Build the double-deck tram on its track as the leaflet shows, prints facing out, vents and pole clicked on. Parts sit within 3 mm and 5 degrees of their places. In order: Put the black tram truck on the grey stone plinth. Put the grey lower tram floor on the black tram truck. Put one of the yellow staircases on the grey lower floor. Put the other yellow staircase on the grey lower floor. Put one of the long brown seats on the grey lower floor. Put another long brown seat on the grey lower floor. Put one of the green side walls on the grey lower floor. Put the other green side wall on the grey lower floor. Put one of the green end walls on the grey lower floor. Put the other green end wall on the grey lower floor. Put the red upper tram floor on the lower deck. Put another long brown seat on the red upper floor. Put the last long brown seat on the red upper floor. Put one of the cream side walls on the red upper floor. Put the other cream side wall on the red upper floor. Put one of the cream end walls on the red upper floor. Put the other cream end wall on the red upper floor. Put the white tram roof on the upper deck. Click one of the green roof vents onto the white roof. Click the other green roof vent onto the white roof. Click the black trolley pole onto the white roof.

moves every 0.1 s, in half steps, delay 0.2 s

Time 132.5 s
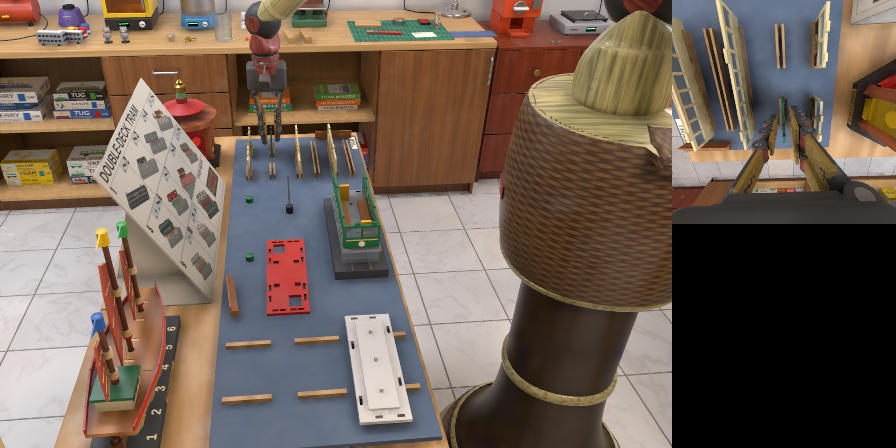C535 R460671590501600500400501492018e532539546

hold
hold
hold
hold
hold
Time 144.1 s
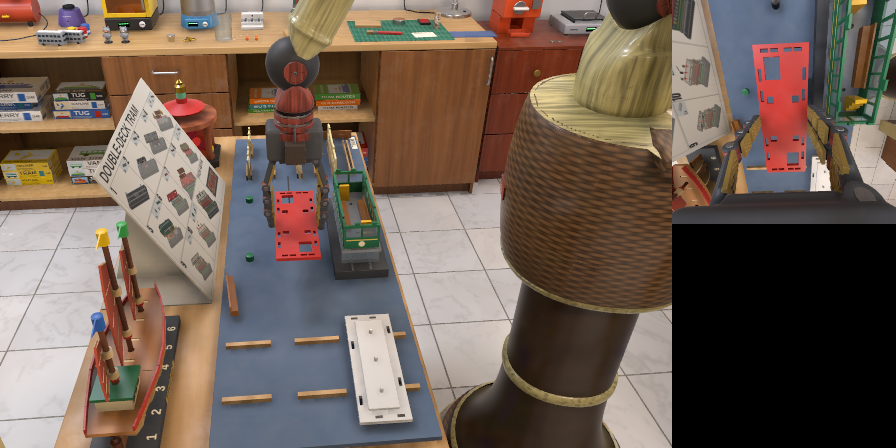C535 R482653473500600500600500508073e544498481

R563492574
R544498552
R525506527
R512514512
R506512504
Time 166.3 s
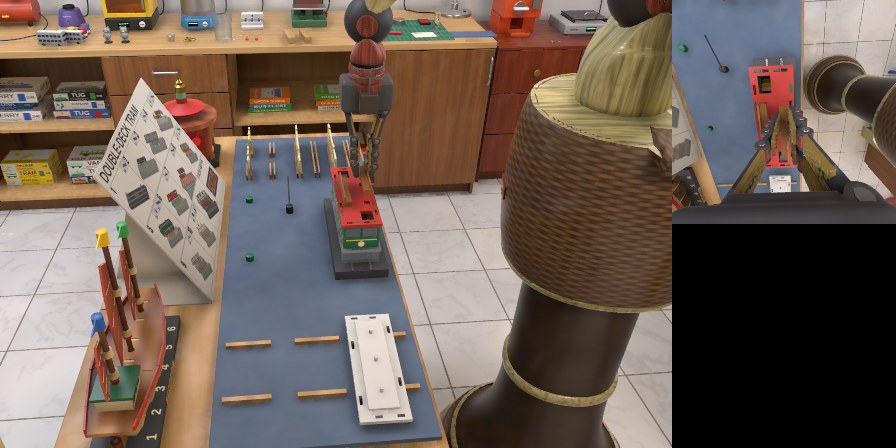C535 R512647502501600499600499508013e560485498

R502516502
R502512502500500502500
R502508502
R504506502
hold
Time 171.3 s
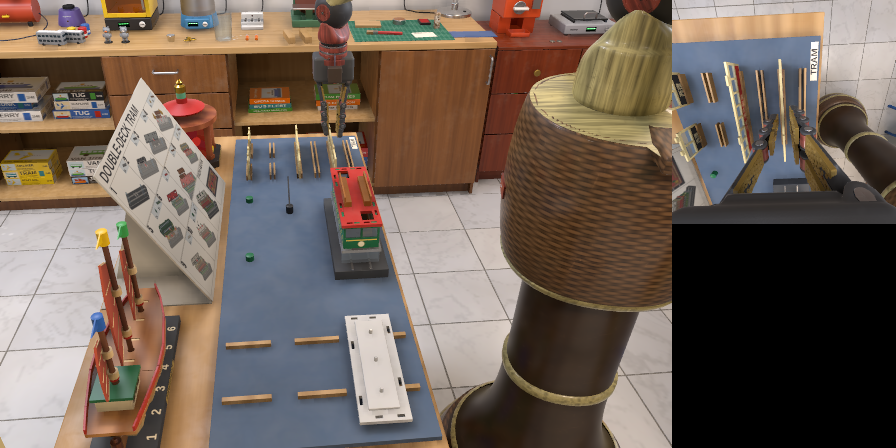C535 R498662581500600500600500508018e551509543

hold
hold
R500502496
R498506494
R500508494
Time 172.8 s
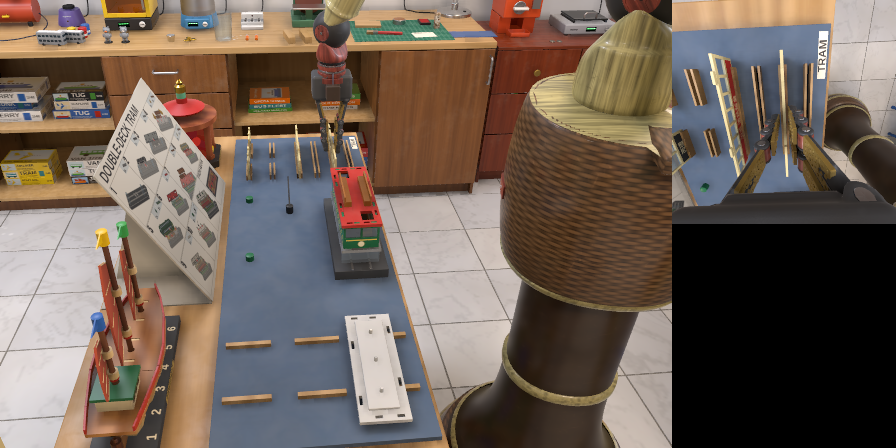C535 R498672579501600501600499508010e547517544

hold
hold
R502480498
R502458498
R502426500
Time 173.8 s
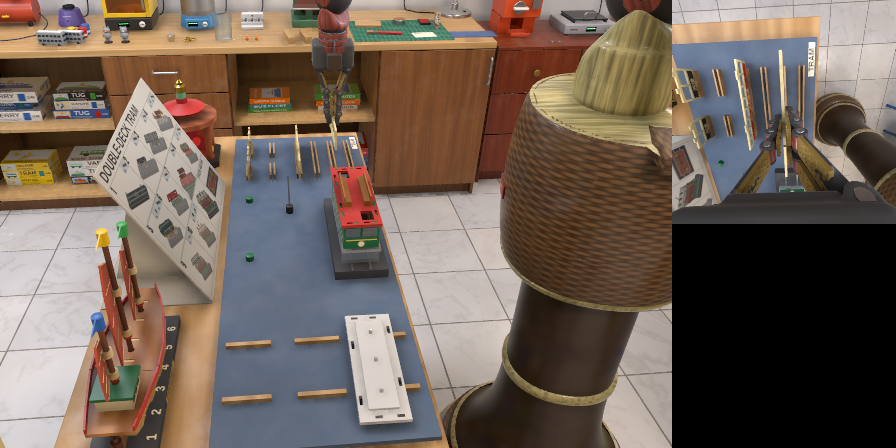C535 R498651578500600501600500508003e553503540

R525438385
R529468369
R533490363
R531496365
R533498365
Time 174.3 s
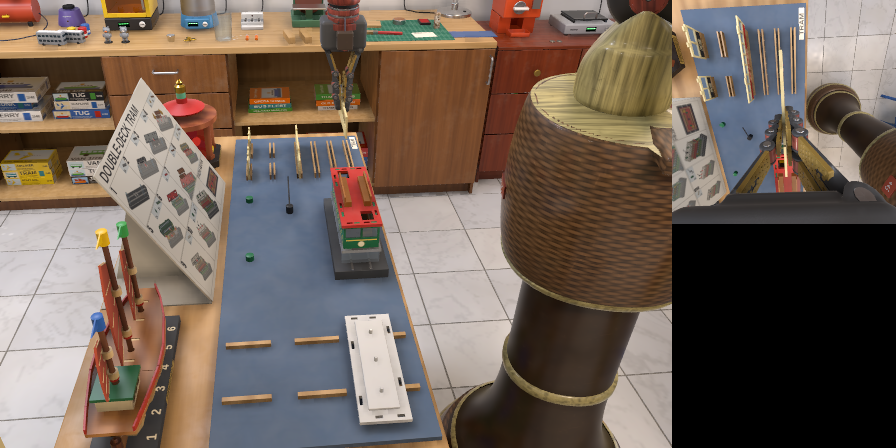C535 R503635552500600502600500508003e563485523

R533498365
R533498363
R533500367
R531498379
R526498397496500500500
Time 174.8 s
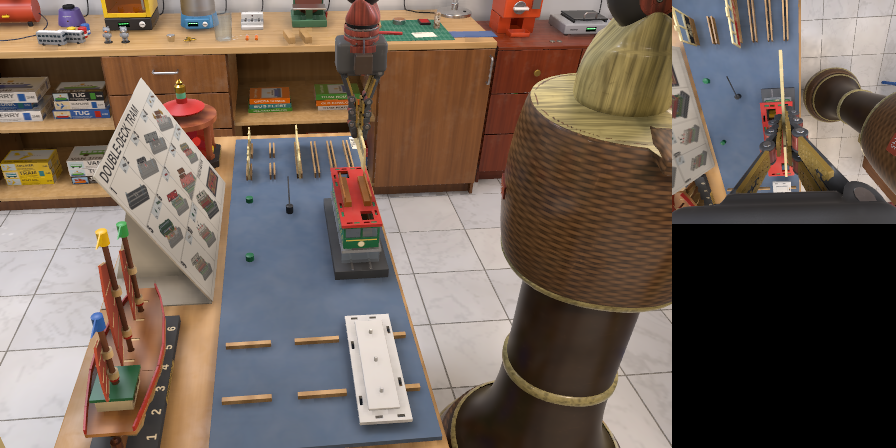C535 R511634516501600502600499508003e568478504

R519498429
R512502459
R505508484
R502516496
R502522500
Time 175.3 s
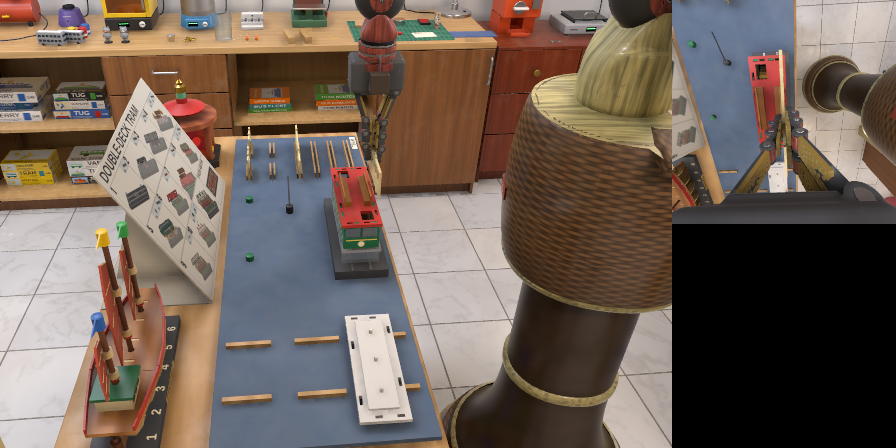C535 R515635496500600501600499508003e571476493

R502524500
R504516500
R504506502
hold
hold
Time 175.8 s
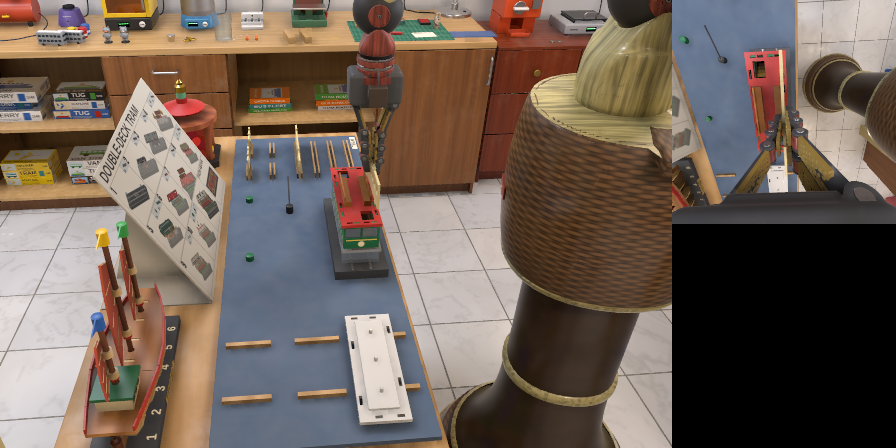C535 R515641495501600501600499508003e567480493

hold
hold
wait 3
R504496504
R506496506
hold
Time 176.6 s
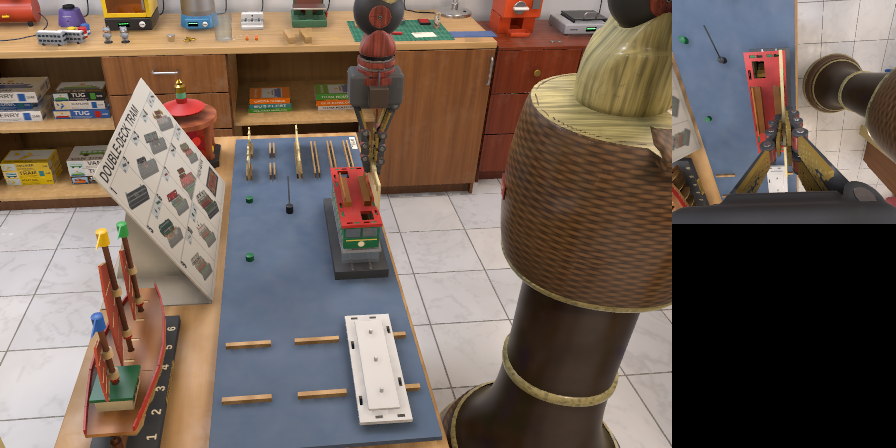C535 R515641496501600501600499508003e566480493

hold
hold
R502504502
R502512502
R504518502500498500500
R502518502
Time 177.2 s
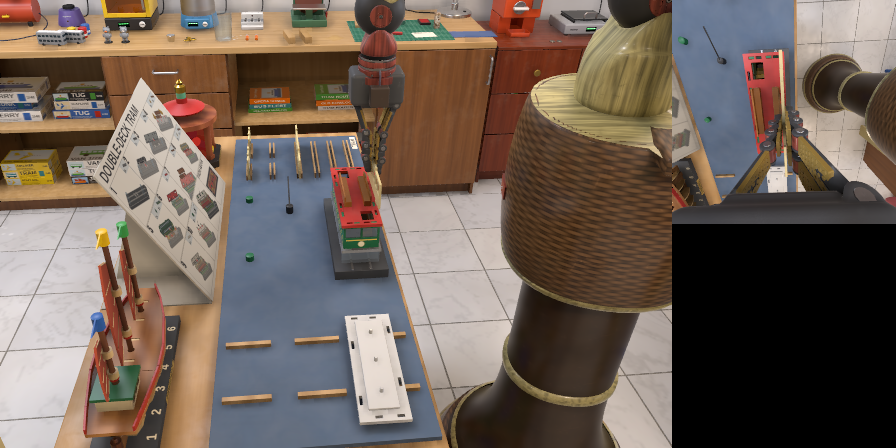C535 R516641496501600501600499508003e566480494

R502514502
R502510502
R502508502
R502508502
hold
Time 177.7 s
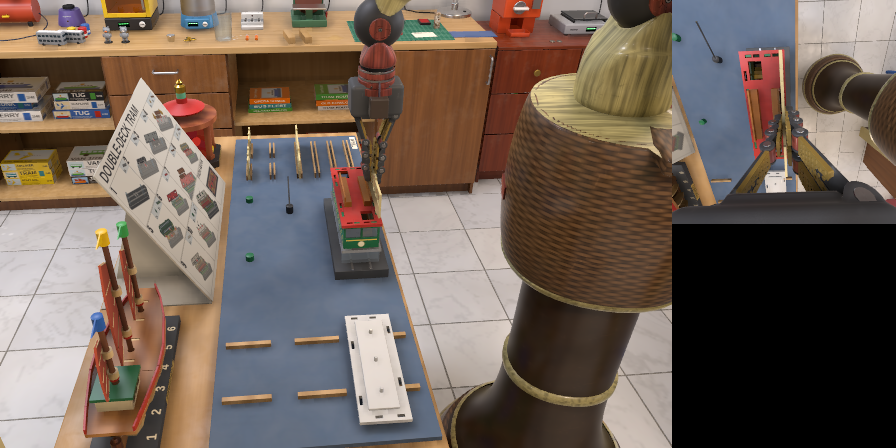C535 R516646496501600501600499509003e563483494

hold
R502496502
hold
hold
hold
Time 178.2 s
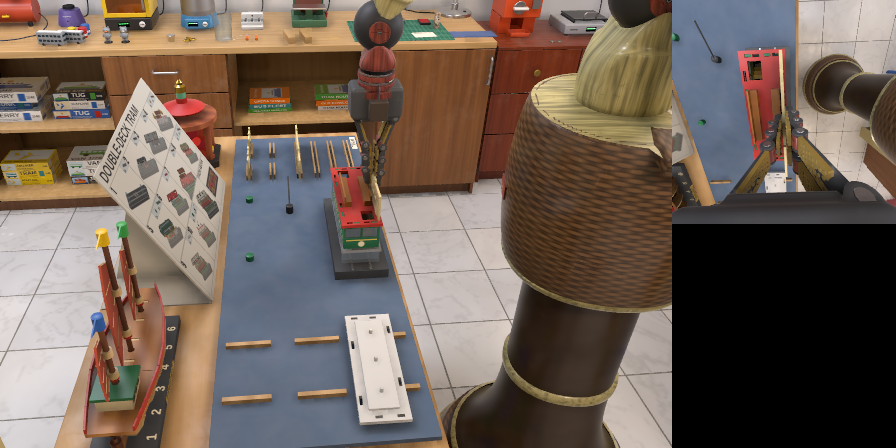C535 R516647496501600501600499509003e562484494

R504498502500500500510
R502498502500500500508
hold
hold
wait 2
R504496500
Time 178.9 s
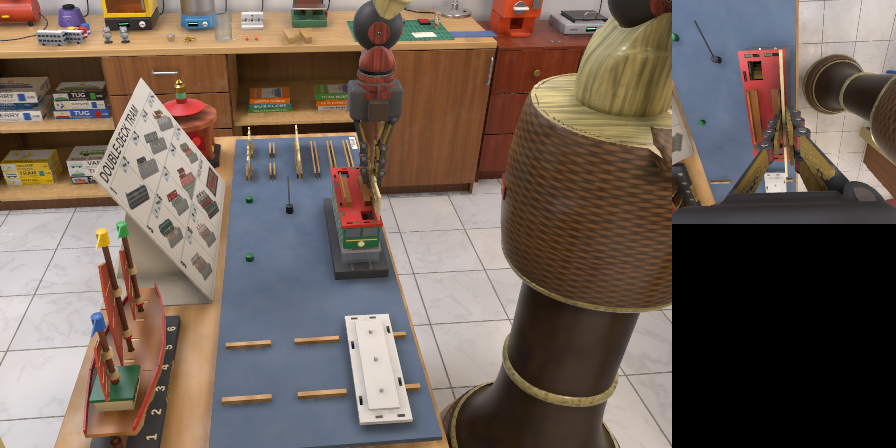C535 R516647496501600501600499509011e562484494

R504486500
R504472502
R504458502
R504448502500500500504
R500456506
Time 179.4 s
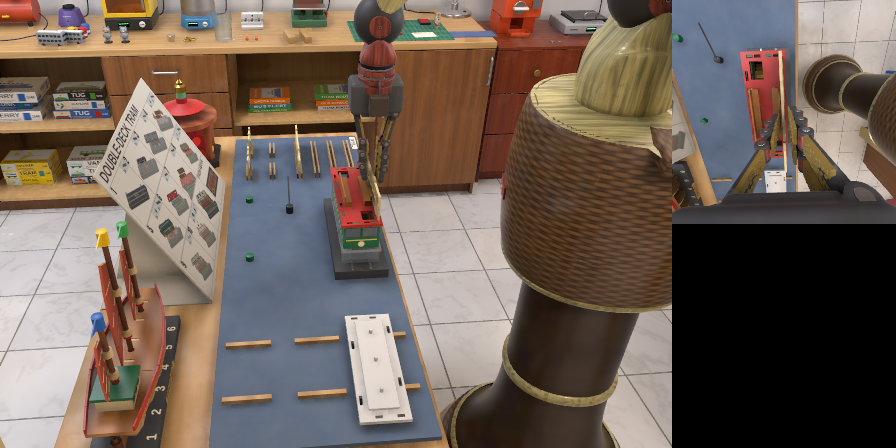C535 R516644496501600501600499509014e564482494

R497478514
R485496535
R472498559
R461498586
R452496604
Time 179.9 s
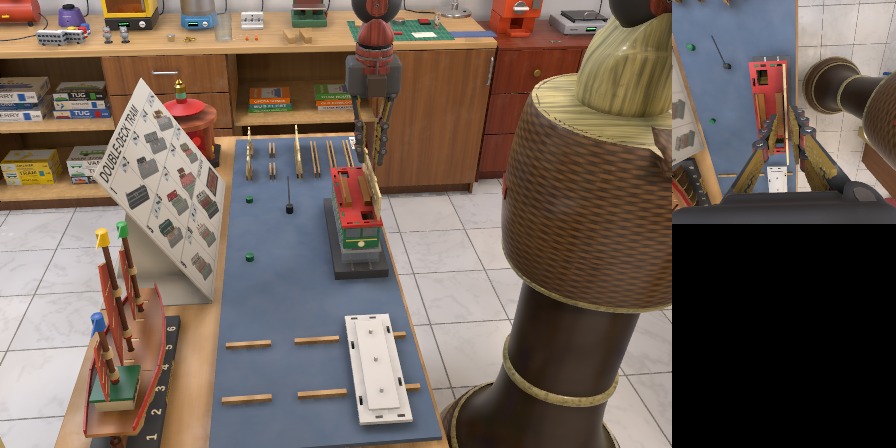C535 R515637499501600501600499509018e568478495

R451498614
R447496616
R447498616
R447500616
R447512616
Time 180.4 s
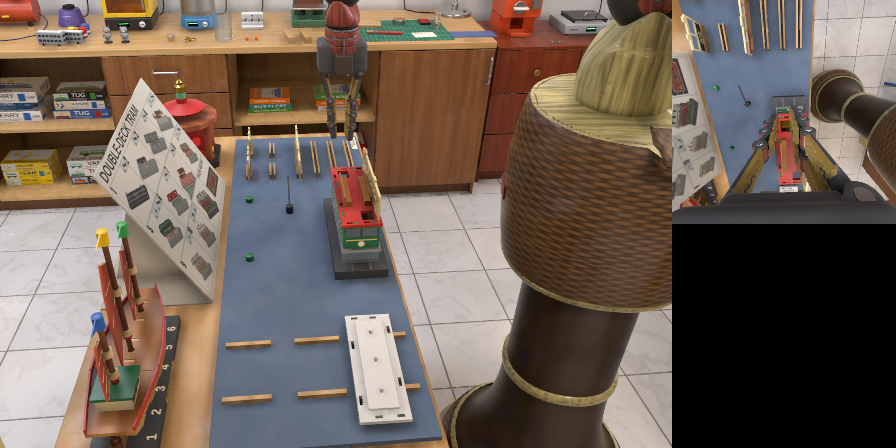C535 R500637529501600500600499509018e561483509

R447530616
R447554614
R448572612502502502500
R452578604
R460574590
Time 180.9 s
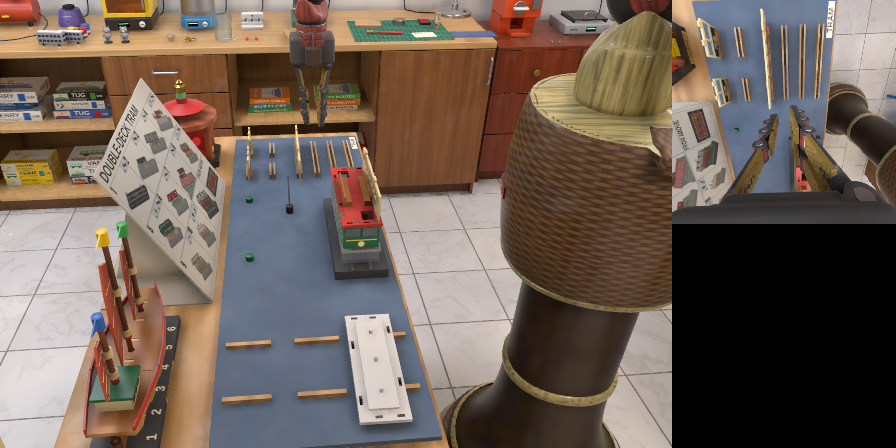C535 R486646560501600500600499509018e550497526

R470556563502500502500
R483534535
R492514512
hold
hold
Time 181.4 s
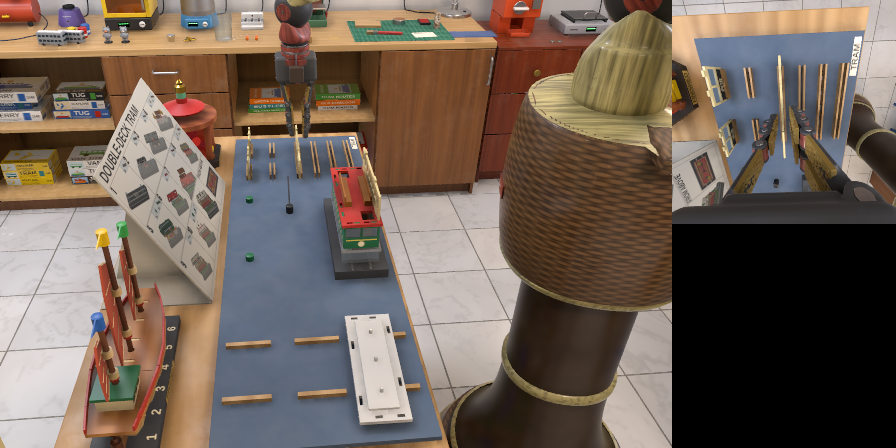C535 R477662578502600499600499508018e541517540

R502498498
hold
hold
hold
R500496494
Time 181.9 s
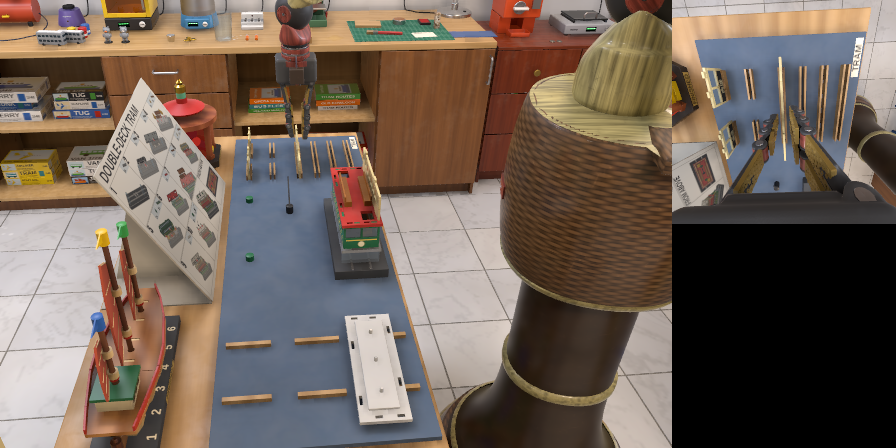C535 R477662578501600500600499508018e541518540

hold
hold
hold
R502504498
R502514496
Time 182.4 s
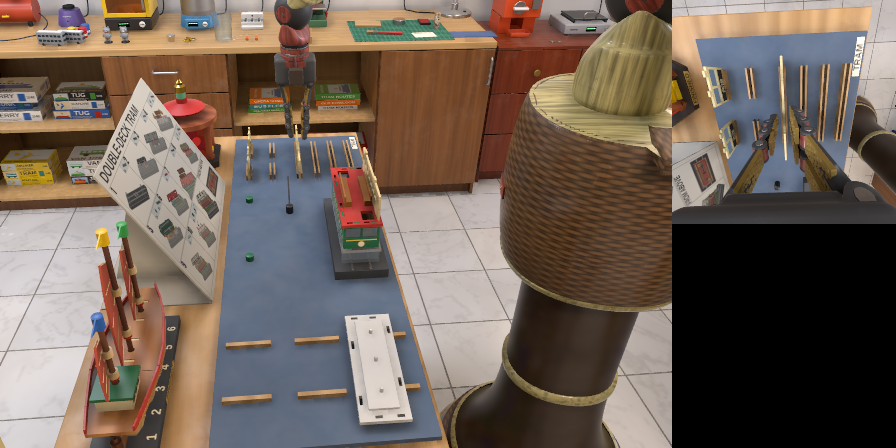C535 R477662578501600500600499508018e541518540

R502530496
R500542498
R502536498
R502520498500500502482
R502504498
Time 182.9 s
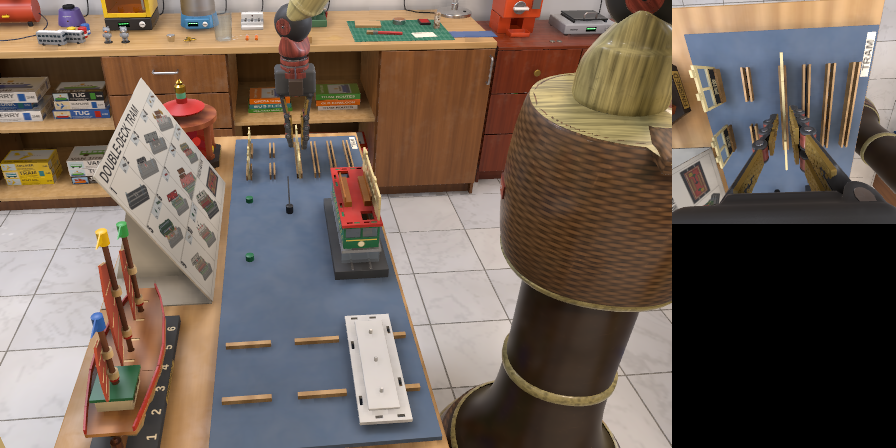C535 R477670578501600500600499508018e539523541

R504500498
hold
hold
hold
hold
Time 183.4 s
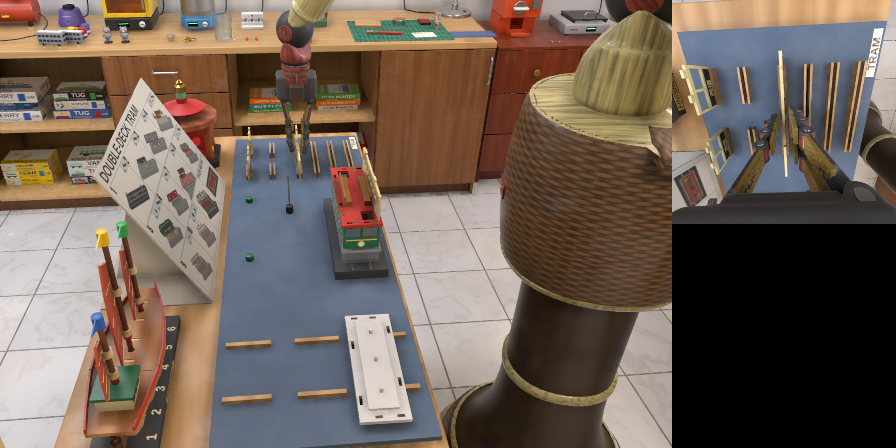C535 R477672578500600500600500508013e539525542

hold
hold
hold
hold
R502480496
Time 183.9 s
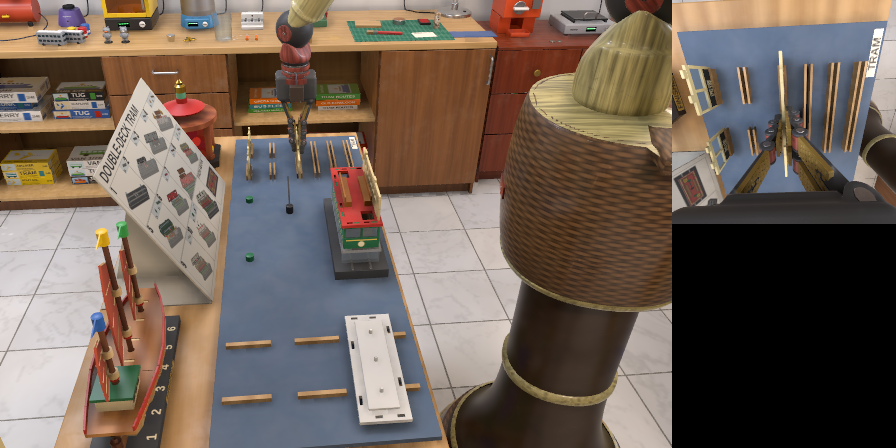C535 R477672578500600500600500508003e539525542

R502460498
R502432498
R504412498500502498500
R504398494500506498500
R505396486500514498500
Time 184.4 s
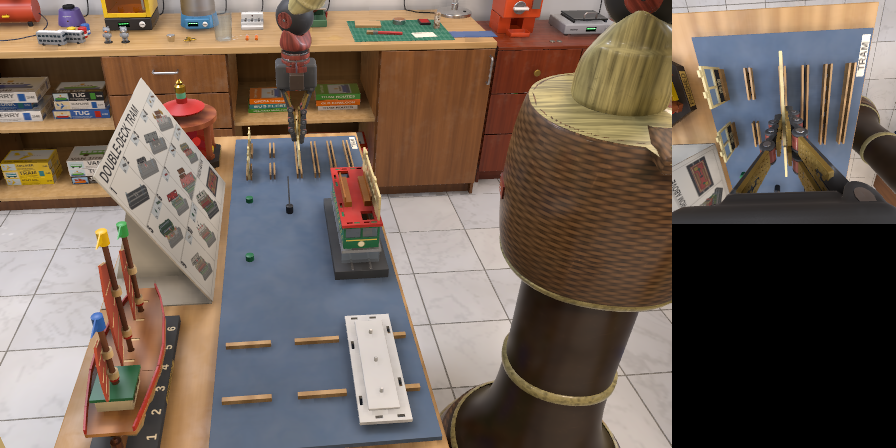C535 R477663578500600500600500508003e540519540

R509396470500532500500
R514398451500550500500
R521406433500568498500
R525418423498580498500
R527446417498588498500
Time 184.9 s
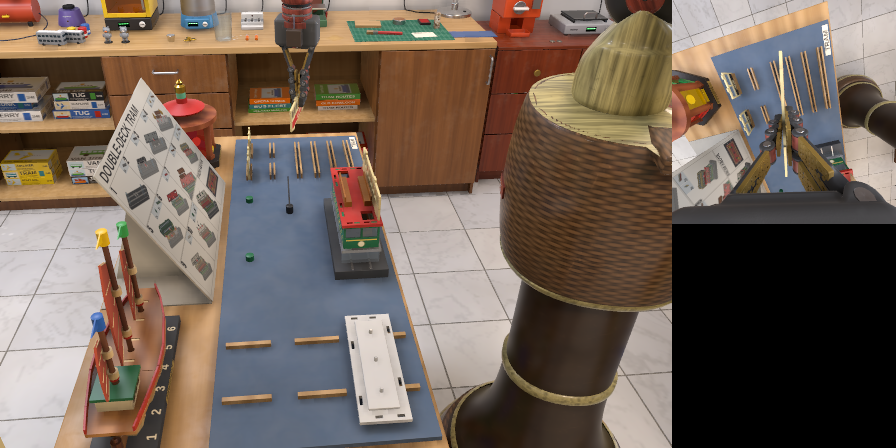C535 R479639572500600501599500485003e549500533

R527474417498590498500
R527494417500590498500
R523498417500588500500
R525498417498588500500
R529498417498588500500
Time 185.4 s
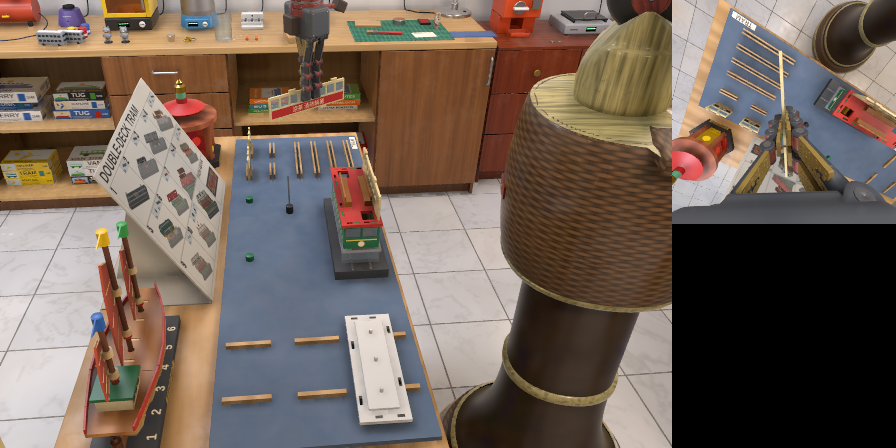C535 R485628549501600501553500415003e556487520

R527496419498588500500
R527496419498588500500
R525496419498590500500
R525496419500590500500
R525496419500588500500
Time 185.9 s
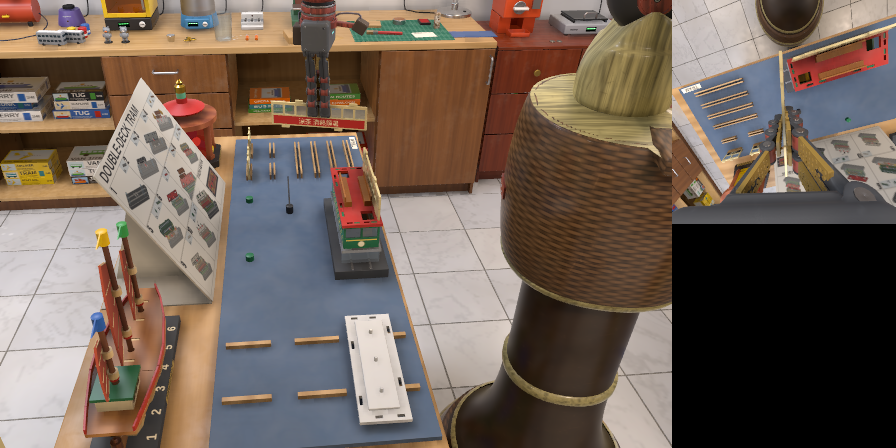C535 R491628527501600500475500403003e560482509

R527498419498588500500
R527496419498588502500
R525496423498586500500
R521496433498578500500
R518500445498564500500
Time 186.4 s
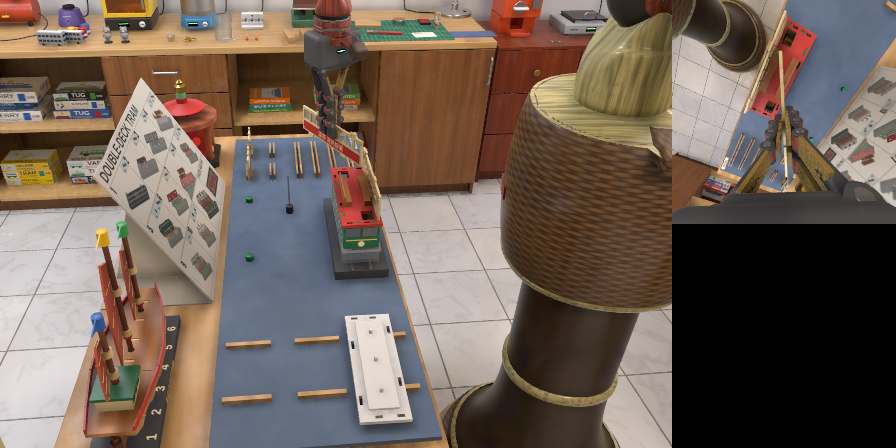C535 R497628507500600501417501444003e564478499

R513508465498542500500
R509520482498522500500
R506540494498510500500
R502552500
R502546502
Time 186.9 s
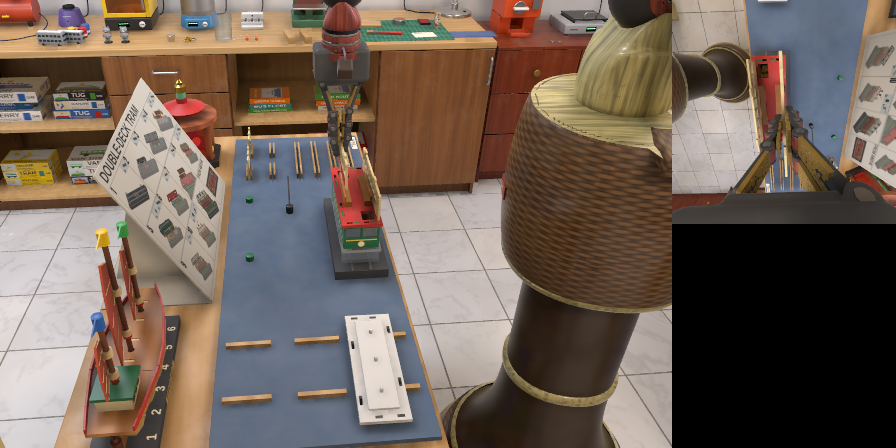C535 R500631494501600500400501491003e565478493

R502528502
R504512500
hold
R502498502
hold
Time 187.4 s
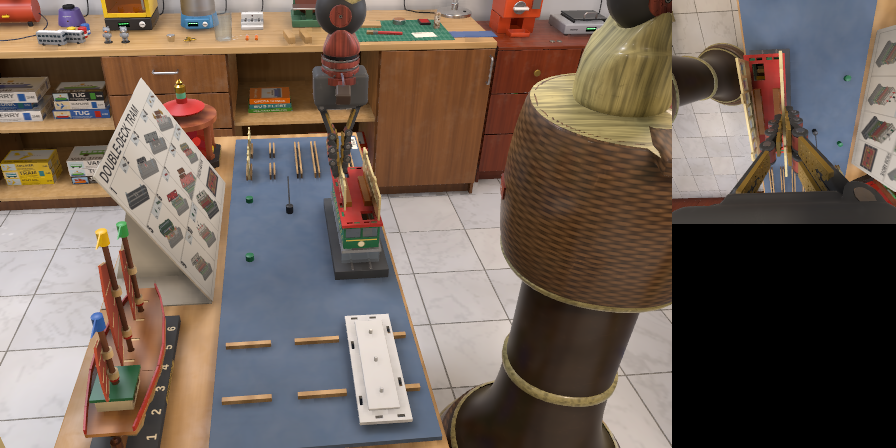C535 R500641494501600500400501492003e559484493

hold
R502496502
hold
hold
hold
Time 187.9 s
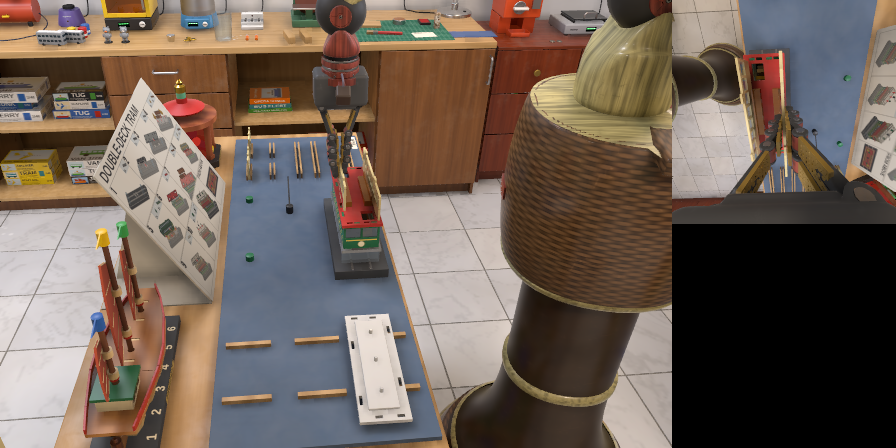C535 R500641494501600500400501492003e559484493

hold
R502496504
R504496506
R504496504
hold
hold
